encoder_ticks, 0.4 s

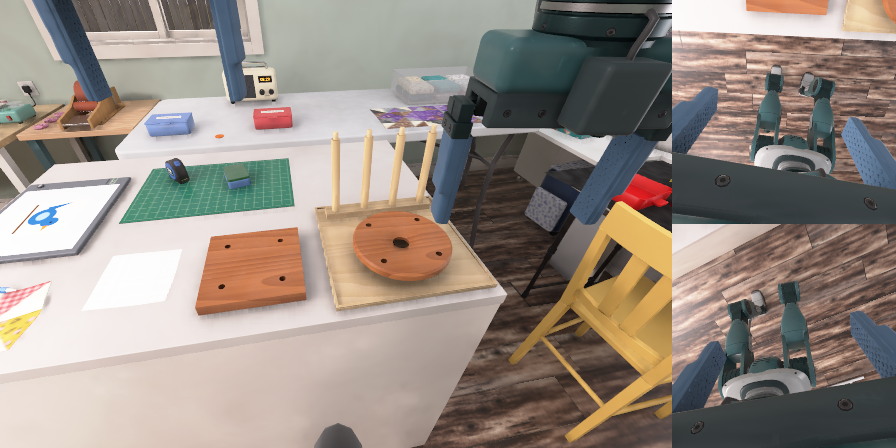R joints 139 42 -100 114 -48 97 -109, 321 -146 337, 0 0 -100, 0 -100 0, 110. L joints 153 28 -120 88 -38 99 -131, 390 148 414, 0 0 -100, 0 -100 0, 110. Torso joints 439. Base. Head 0 38. Camera 115 0 479, 79 0 -62, 1 -100 0
3630,2527,910,3345,1506,3151,812,110,3785,2371,681,3051,1615,3176,558,110,439,0,0,2048,2052,2482

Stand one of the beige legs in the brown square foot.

3629,2525,909,3343,1506,3151,811,110,3783,2371,680,3049,1614,3176,556,110,439,7,-2,2078,2052,2482
